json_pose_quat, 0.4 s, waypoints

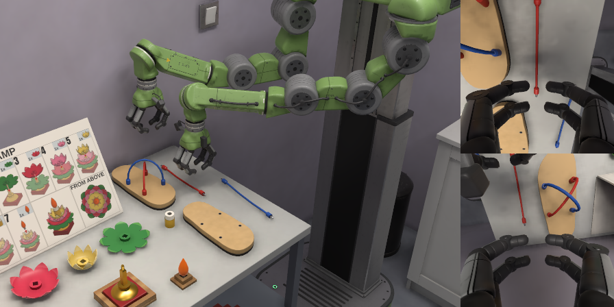R 498 -412 165, 0 0 -100, 99 -13 0, 23, tips 18 -20 131, 18 20 131, -18 20 131, -18 -19 131. L 458 -240 76, 0 0 -100, -100 5 0, 22, tips 18 19 131, 18 -19 131, -18 -19 131, -18 19 131. Base. Camera 1553 953 1133, -62 -59 -52, -70 71 3
{"right": {"position": [0.498, -0.412, 0.165], "rotation": [0.001, -0.751, -0.660, -0.001], "gripper": 0.023, "thumb": [0.018, -0.020, 0.131], "index": [0.018, 0.020, 0.131], "middle": [-0.018, 0.020, 0.131], "ring": [-0.018, -0.019, 0.131]}, "left": {"position": [0.458, -0.240, 0.076], "rotation": [0.001, -0.689, 0.725, 0.000], "gripper": 0.022, "thumb": [0.018, 0.019, 0.131], "index": [0.018, -0.019, 0.131], "middle": [-0.018, -0.019, 0.131], "ring": [-0.018, 0.019, 0.131]}, "base": [0.000, 0.000, 0.000]}

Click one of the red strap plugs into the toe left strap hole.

{"right": {"position": [0.498, -0.411, 0.130]}, "left": {"position": [0.458, -0.240, 0.041]}}
